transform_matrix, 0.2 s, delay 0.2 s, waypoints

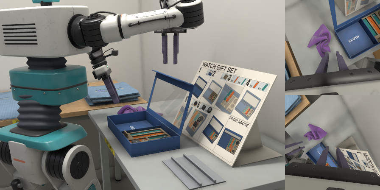R 421 -328 262, -4 1 -100, 12 -99 -1, 33. L 326 -103 94, 16 -32 -93, -87 -49 2, 32. Base. Camera -809 -925 447, 83 50 -23, 51 -86 -4
right matrix: 0.993 0.116 -0.036 0.421 0.116 -0.993 0.007 -0.328 -0.035 -0.011 -0.999 0.262; gripper: 0.033
left matrix: 0.462 -0.873 0.160 0.326 -0.813 -0.488 -0.317 -0.103 0.355 0.016 -0.935 0.094; gripper: 0.032
base: 0.000 0.000 0.000

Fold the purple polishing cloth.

right matrix: 0.987 0.154 -0.050 0.460 0.154 -0.988 0.008 -0.301 -0.048 -0.015 -0.999 0.174
left matrix: 0.888 -0.449 0.098 0.362 -0.442 -0.893 -0.087 -0.084 0.126 0.034 -0.991 0.084
base: -0.001 0.000 0.000
